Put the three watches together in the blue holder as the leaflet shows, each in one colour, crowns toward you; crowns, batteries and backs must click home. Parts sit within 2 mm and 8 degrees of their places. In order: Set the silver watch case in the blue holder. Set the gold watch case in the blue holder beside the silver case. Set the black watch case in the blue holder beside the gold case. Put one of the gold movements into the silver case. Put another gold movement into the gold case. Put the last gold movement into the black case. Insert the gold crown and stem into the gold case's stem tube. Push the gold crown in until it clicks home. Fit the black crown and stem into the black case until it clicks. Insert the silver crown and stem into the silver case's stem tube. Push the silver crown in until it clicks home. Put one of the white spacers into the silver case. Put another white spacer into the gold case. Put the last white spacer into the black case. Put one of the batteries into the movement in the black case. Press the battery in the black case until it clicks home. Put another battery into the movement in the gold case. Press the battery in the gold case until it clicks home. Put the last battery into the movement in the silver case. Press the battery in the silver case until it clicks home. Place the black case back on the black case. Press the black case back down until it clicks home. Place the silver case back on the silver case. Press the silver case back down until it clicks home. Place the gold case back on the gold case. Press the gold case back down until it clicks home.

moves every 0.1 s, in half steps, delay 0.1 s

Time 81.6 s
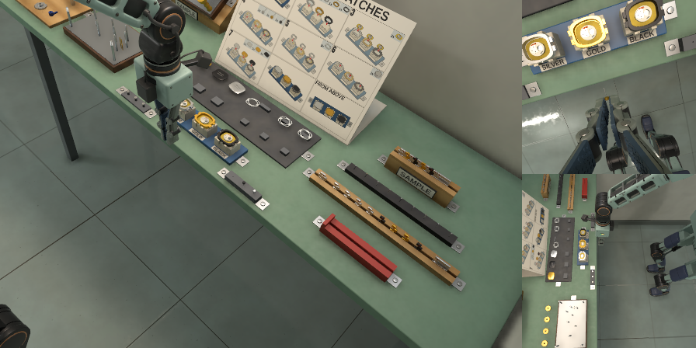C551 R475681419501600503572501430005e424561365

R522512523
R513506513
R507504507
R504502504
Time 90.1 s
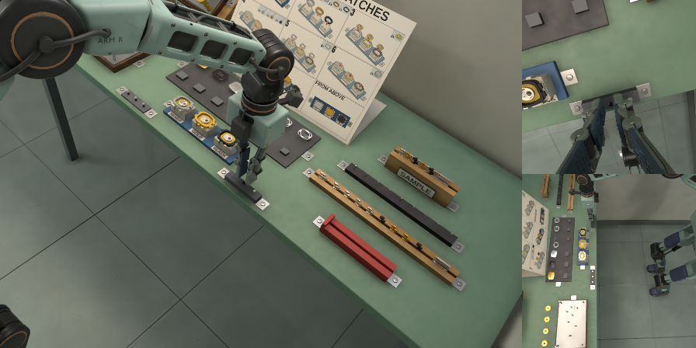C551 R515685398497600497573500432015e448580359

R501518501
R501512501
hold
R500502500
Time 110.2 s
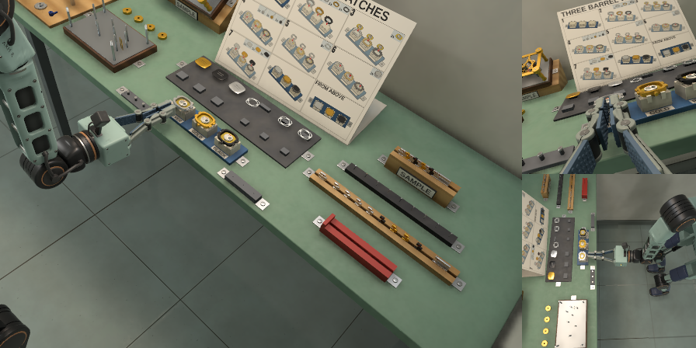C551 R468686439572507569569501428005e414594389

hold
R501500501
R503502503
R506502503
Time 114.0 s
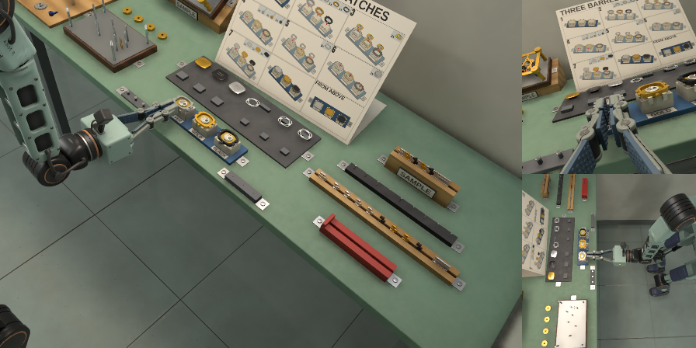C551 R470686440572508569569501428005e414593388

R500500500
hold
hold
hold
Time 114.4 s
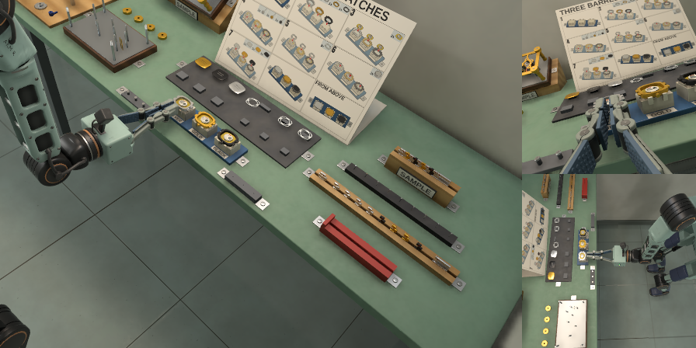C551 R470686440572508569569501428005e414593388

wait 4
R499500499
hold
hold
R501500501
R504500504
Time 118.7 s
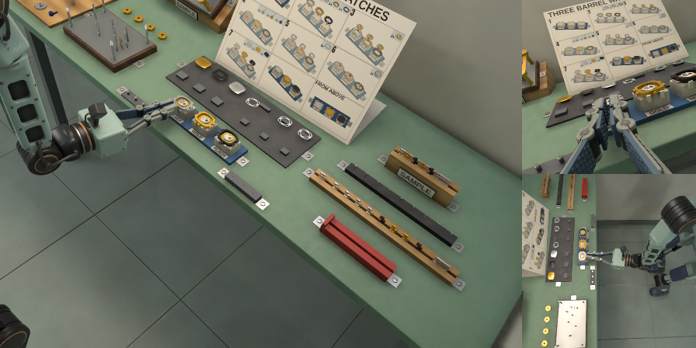C551 R469686441579508561561501421005e412593389

hold
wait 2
R500500500500498500500
R499498499499496501500
R500498497494492506500
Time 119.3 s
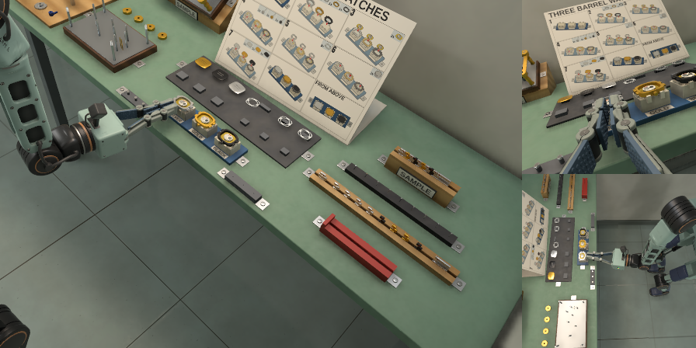C551 R469686441578508562562501421005e413593389

R503496497489486511500
R504496499489484514500
R507498501
R506502506
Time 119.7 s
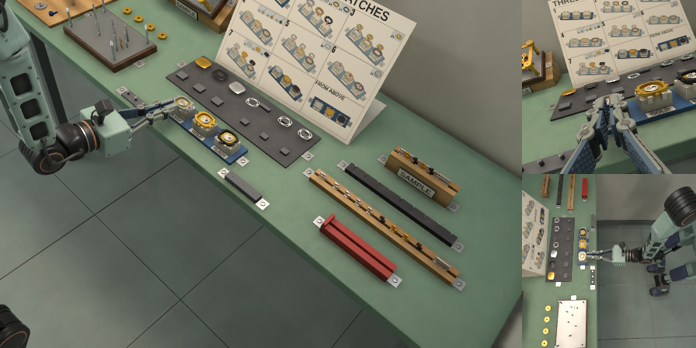C551 R470685440572517567568501427005e415586386

R504502507
R499500501500500500500
hold
hold
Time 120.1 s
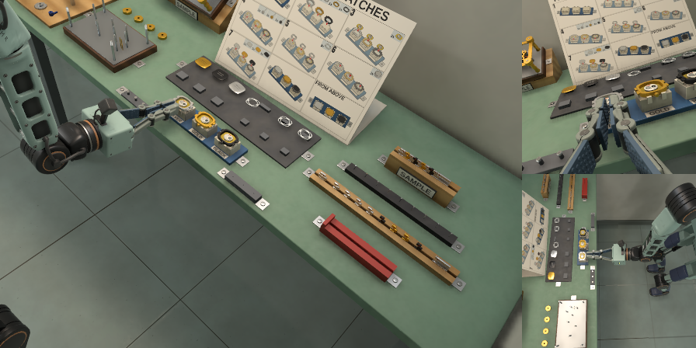C551 R470685440571519568569501427005e415585385

hold
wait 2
R500500500501500499500
R499500499506498494500
R497500497509498492500
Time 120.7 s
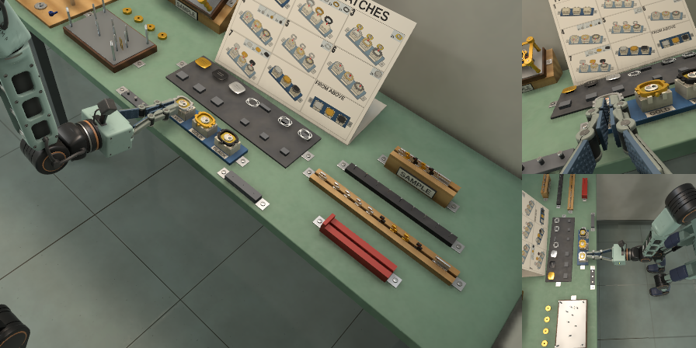C551 R470685440571518568569501427005e415585386

R497502497513500487500
R499506499516500485500
R499506499517500483500
R501504501513500487500
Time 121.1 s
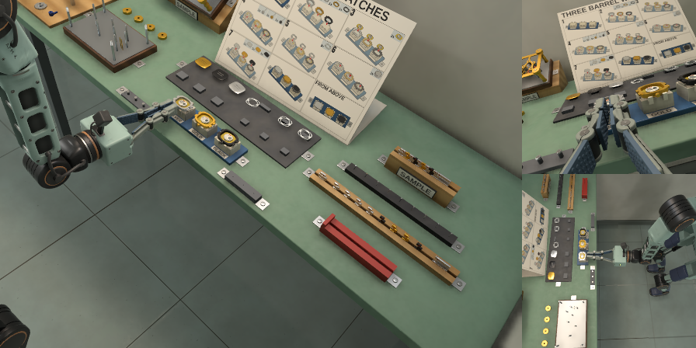C551 R469686440572501569569502428005e415598390

R504502504507500493500
R506500506
R504500504
R503500503
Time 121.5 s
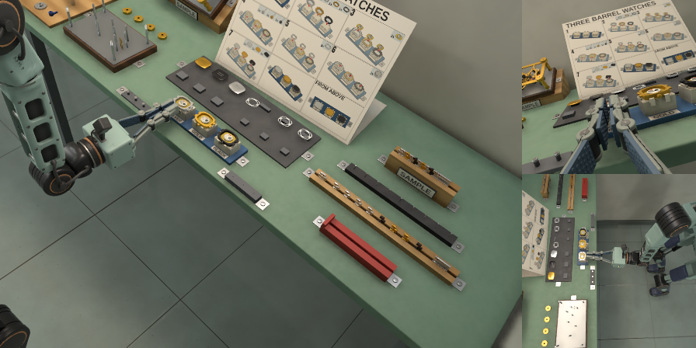C551 R470687441572497569569502428005e415601390

R503500503
hold
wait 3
R503500503500500500510
R503500503500500500507
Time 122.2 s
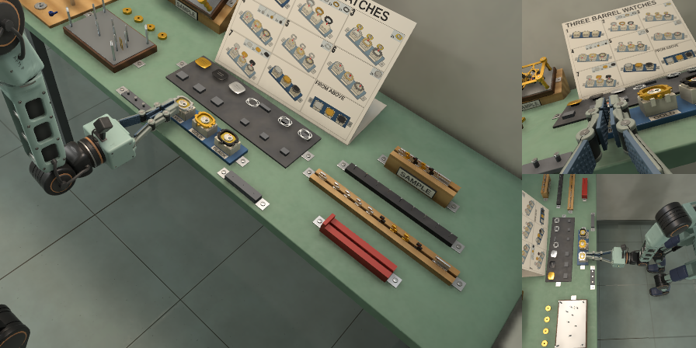C551 R470687441572497569569502428005e415601390

hold
hold
R503500500499498501500
R500500497499494501500
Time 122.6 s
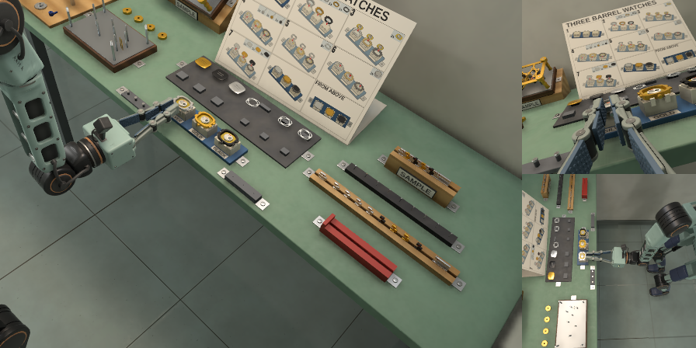C551 R470687441572497570570502428012e415601390

R497502494499492501500
R494502494499494501500
hold
hold
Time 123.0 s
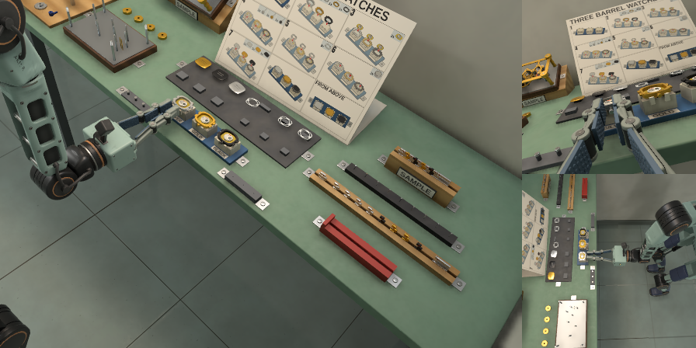C551 R469687440569499573573502431013e415600390

R500500500500500500487
hold
hold
hold
hold
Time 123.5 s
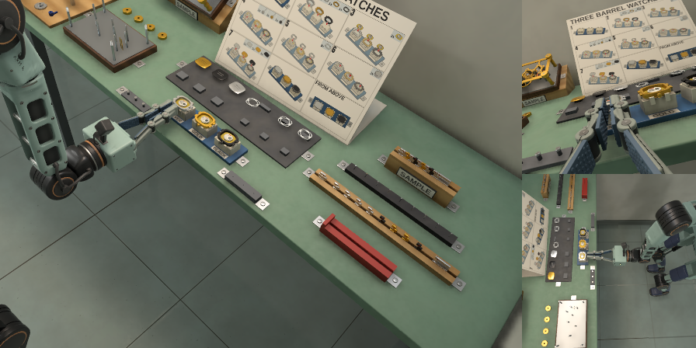C551 R469687440569499573573502431006e415600390

hold
hold
R503500503
R504500504
R506502506
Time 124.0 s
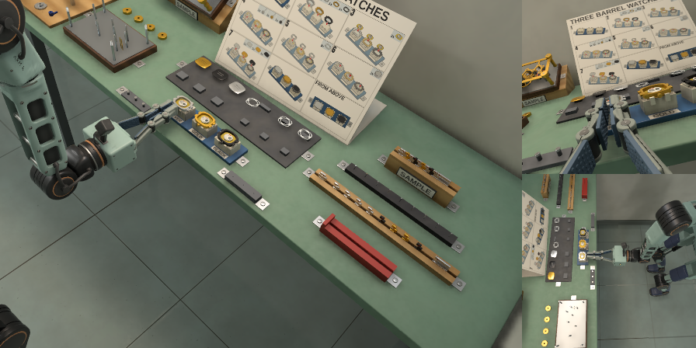C551 R469687440569499573573502431005e415600390

R507502507
R500500500
hold
hold
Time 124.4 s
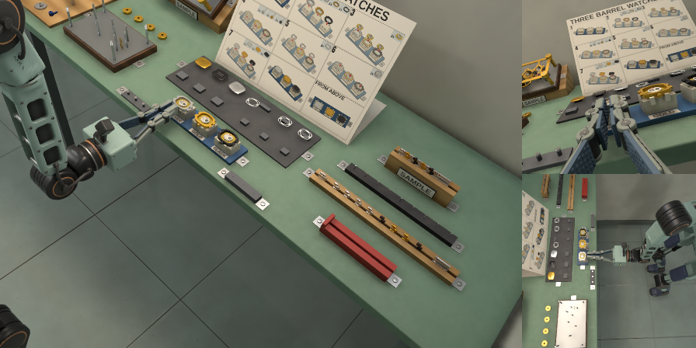C551 R470687440569499573573502431005e415600390

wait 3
R499500499
R497500497500500500510
R497500497500500500507
hold
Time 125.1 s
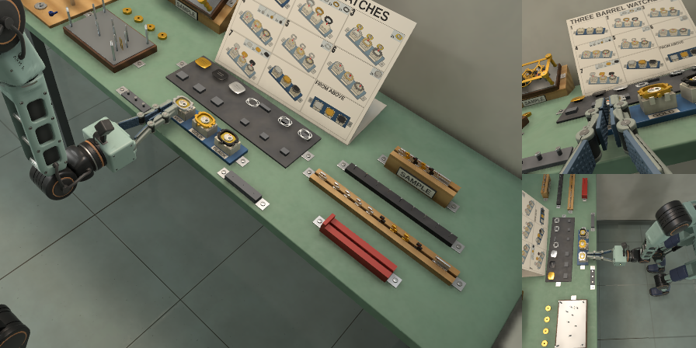C551 R469687440569499573573502431008e415600390

hold
hold
R503498503496502504500
R504496504491502508500
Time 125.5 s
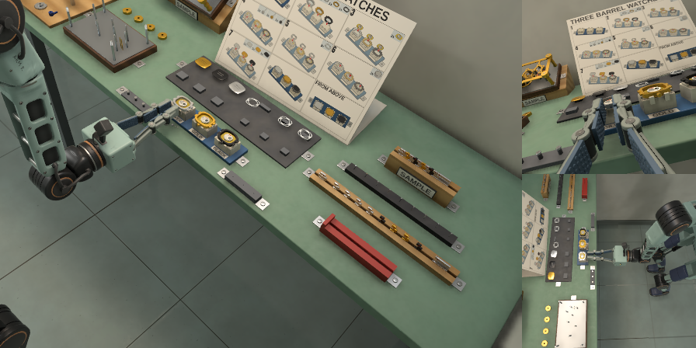C551 R469687440569500573573502431013e415599390

R504496504
R504500504
hold
hold
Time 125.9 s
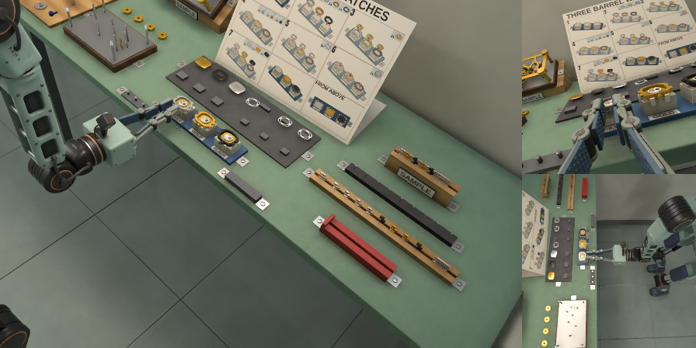C551 R470686440569504572572502431013e415596389

R499500499500500500487
R500500500
hold
hold
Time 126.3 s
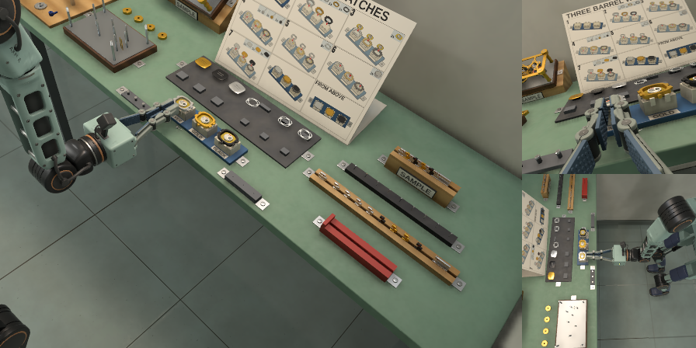C551 R470686440569504572572502431001e415596389

hold
hold
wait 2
R499500499
hold
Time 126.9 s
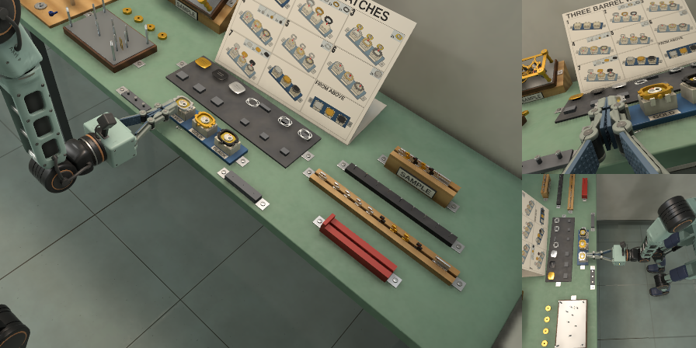C551 R470686440569504572572502431000e415596389

R499500499
hold
hold
R500500500500500500513
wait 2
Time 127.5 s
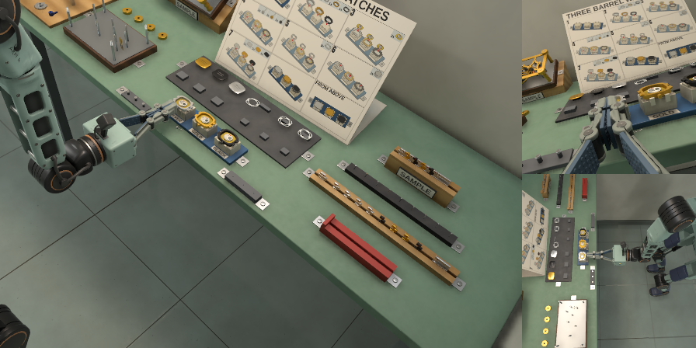C551 R470686440569504572572502431000e415596389

hold
R499500499
R493500490
R487500484
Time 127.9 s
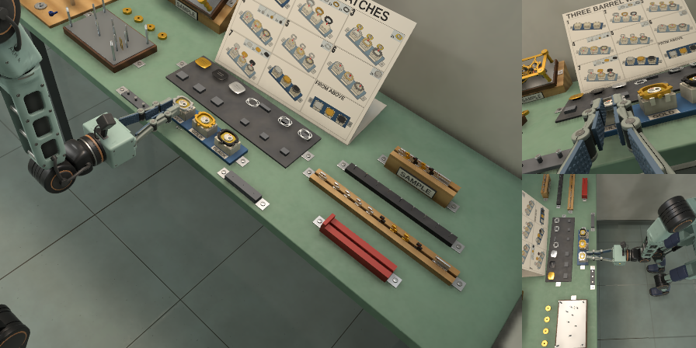C551 R470686440569504572572502431013e415596389

R489498489
hold
hold
hold
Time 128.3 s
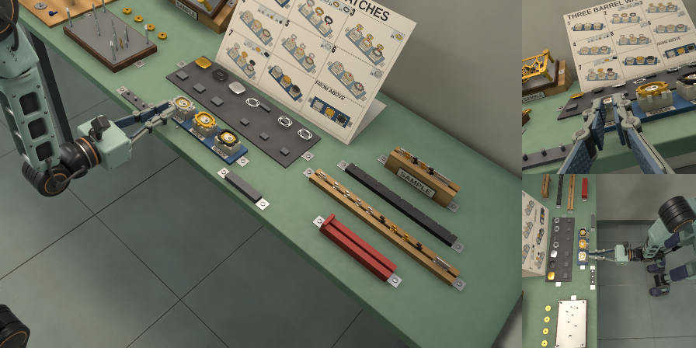C551 R468686438569504572572502431013e415595389

R494502494
R489500489499500501515
R492494489490500513500
R497486494483500525500
R501480493477502537500
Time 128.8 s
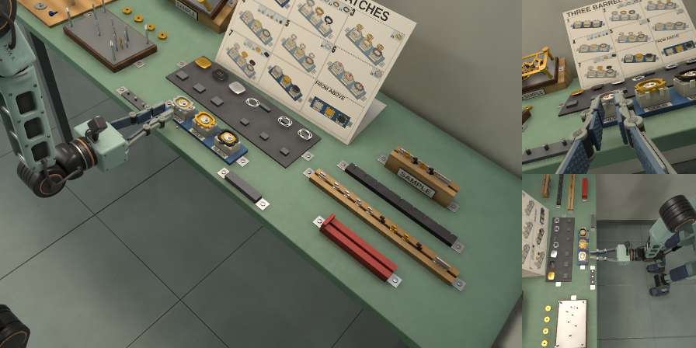C551 R466686436569509572572502431023e415592388

R503480494471502545500
R506478494469502548500
R509480494469500548500
R513482499466498548500
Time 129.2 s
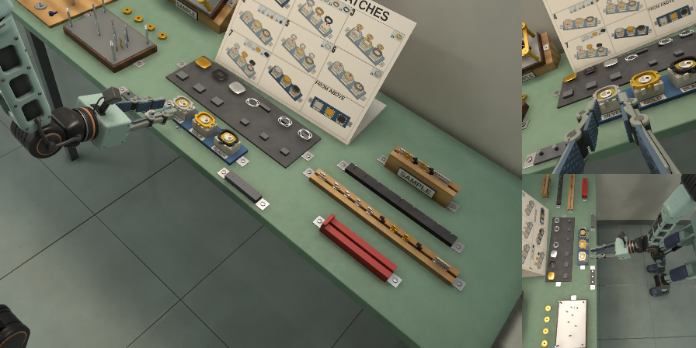C551 R467681435562543566570510429028e415566374

R516488499464496546500
R518496499462494544500
R518502499460492542500
R517506500457490539500
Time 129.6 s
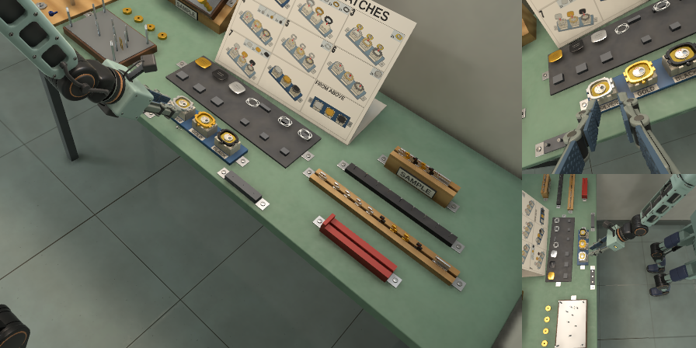C551 R470678435540575552568514428028e417551359

R513514499455490536500
R507522501455488534500
R506526500456488529500
R503526497463490522500
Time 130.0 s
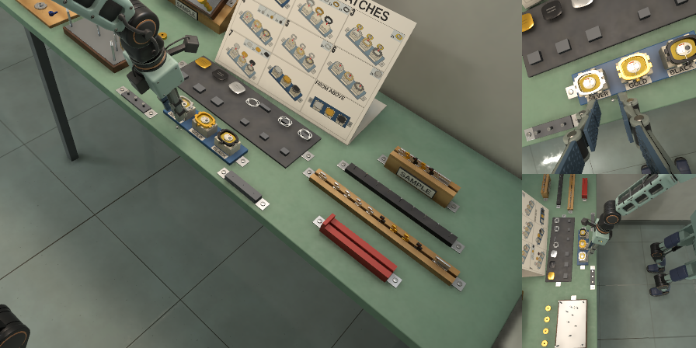C551 R474680435514596525570509429028e421558364

R500522497472494517500
R499514499482496510500
R500508500491498506500
hold
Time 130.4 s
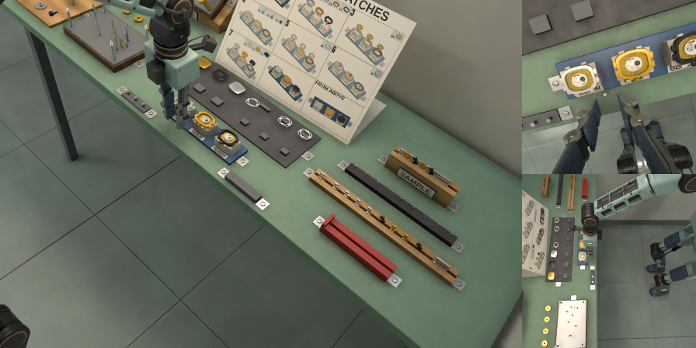C551 R474684434500600503573502432028e426572372

R499500499500500500500
hold
hold
R503516503499494499497
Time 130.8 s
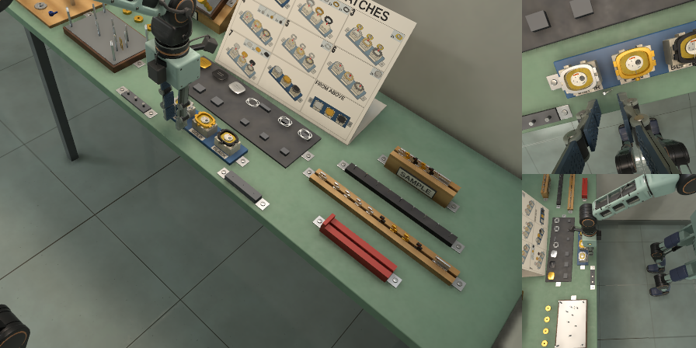C551 R474684434499600502573502432028e427573373

R504528501499488499500
R504526501499490499500
R503512500
R500504500500498500500
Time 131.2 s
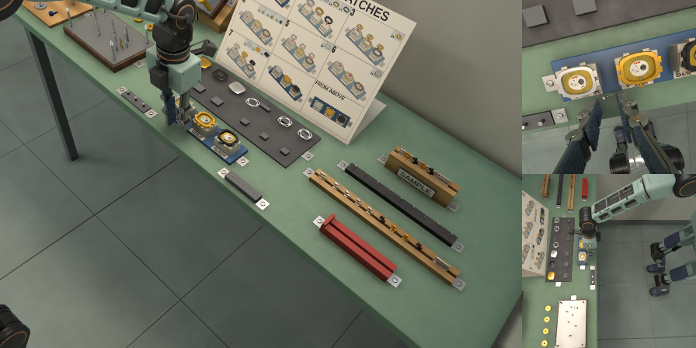C551 R475689435500600501577501437025e428576374

hold
hold
hold
R500502500
R500504500
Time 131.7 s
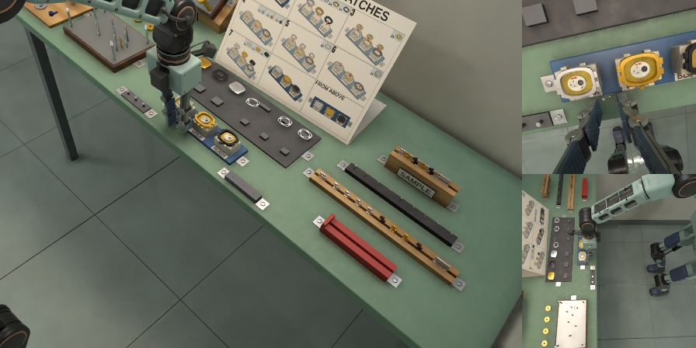C551 R475689435500600501578501437025e428576374

R500508500499500499500
R500512500
R500514500
R500512500
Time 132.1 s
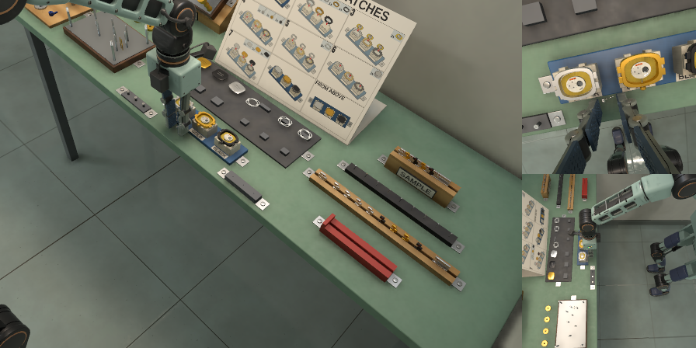C551 R475691435500600500578500437025e428577375

R500506500
hold
R500502500500500500490
hold
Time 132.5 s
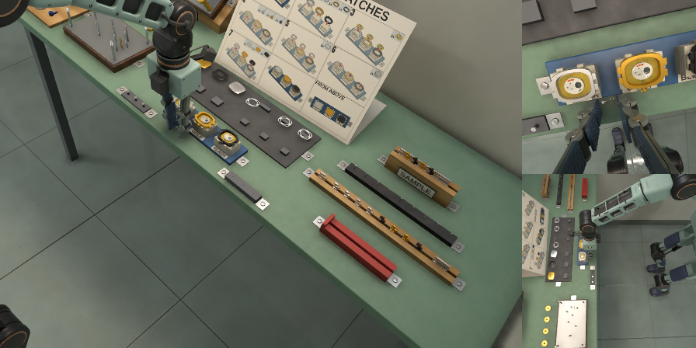C551 R475692435500600501578500437025e428578375

hold
hold
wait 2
R500500497
R499500496
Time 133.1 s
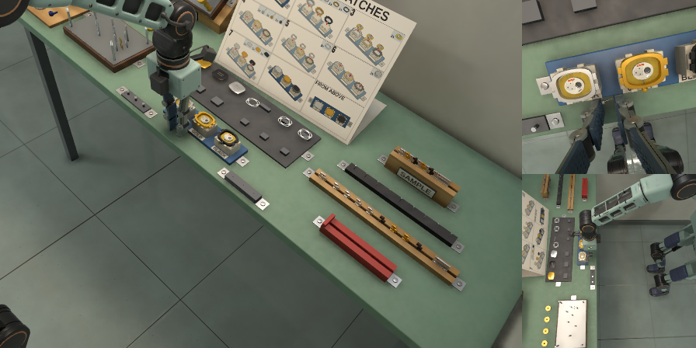C551 R475692435500600501578500437017e428578375

R499498493500498500500
R499498493500494500500
R503496489500486500500
R504496484500478500500
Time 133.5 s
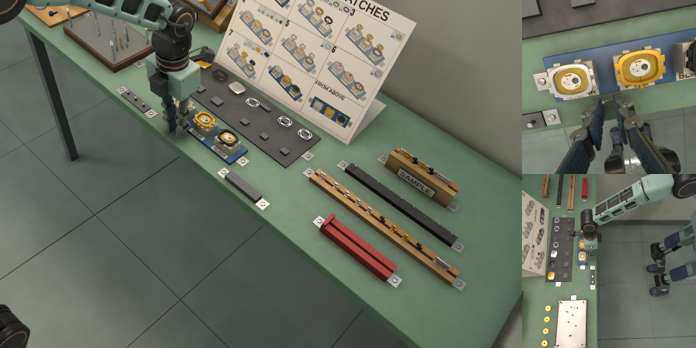C551 R475692433500600501580500440017e428576374

R507498482500476500500
R510502485500476500500
R509504489499482501500
R506502492499490501500
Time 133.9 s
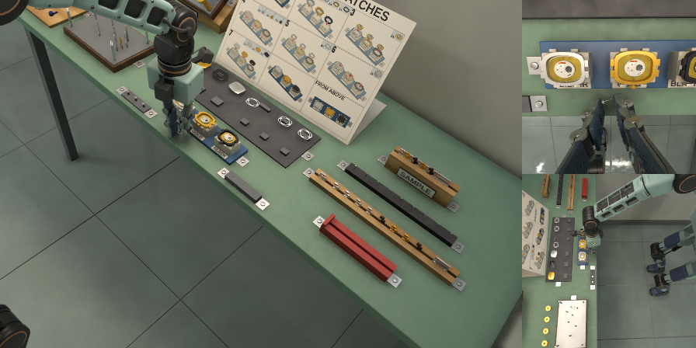C551 R477692429500600500590500456017e430575371

R503502494500494500500
R504502496500496500500
R504502496
R503502497500498500500
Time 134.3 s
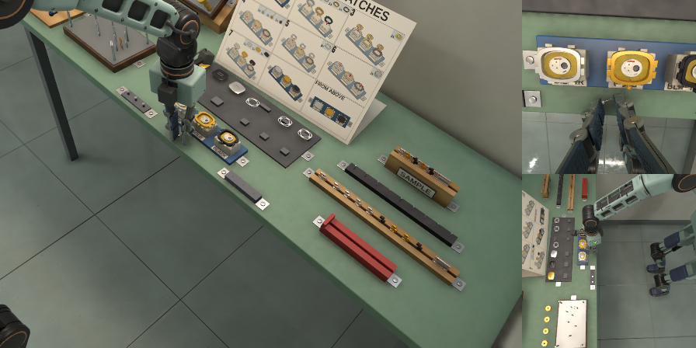C551 R478692428500600500591500459017e431575371

hold
R501502499
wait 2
R501502499500500500507
hold
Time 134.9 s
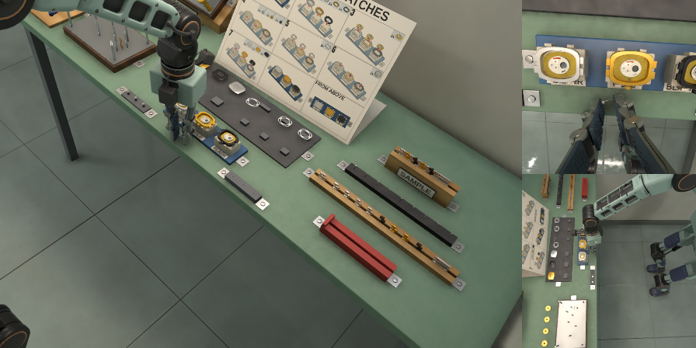C551 R478692428500600501591500459017e431575371

hold
hold
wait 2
R500492500
R500482500500504500490
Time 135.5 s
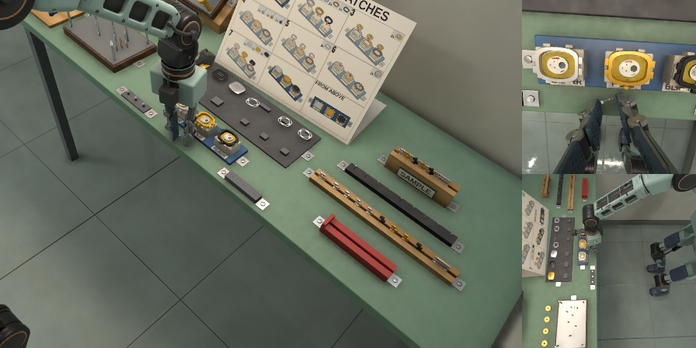C551 R478692428500600501591500459024e432575371

R500482503500520500488
R497488503500538500500
R496494504500554500500
R494494506500566500500
